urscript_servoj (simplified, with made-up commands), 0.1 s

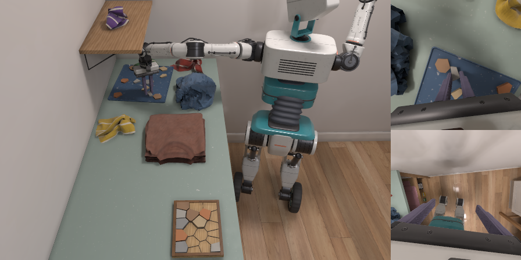R joints 153 8 -116 74 -27 99 -125, 371 -29 374, 0 0 -100, 0 -100 0, 128. L joints 68 134 -99 65 114 -75 146, -69 766 35, -1 1 -100, -63 78 1, 23. Torso joints 269. Base. Camera -1442 175 1060, 73 17 -67, 23 -97 0
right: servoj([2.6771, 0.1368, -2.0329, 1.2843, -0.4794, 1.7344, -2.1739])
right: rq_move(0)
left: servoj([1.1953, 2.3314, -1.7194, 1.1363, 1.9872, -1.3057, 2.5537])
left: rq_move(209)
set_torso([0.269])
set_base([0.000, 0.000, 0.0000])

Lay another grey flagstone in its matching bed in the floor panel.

right: servoj([2.6772, 0.1376, -2.0328, 1.2851, -0.4794, 1.7335, -2.1739])
left: servoj([1.1947, 2.3763, -1.6725, 1.2618, 1.9473, -1.3184, 2.3143])
left: rq_move(255)
set_base([0.000, 0.000, -0.0001])
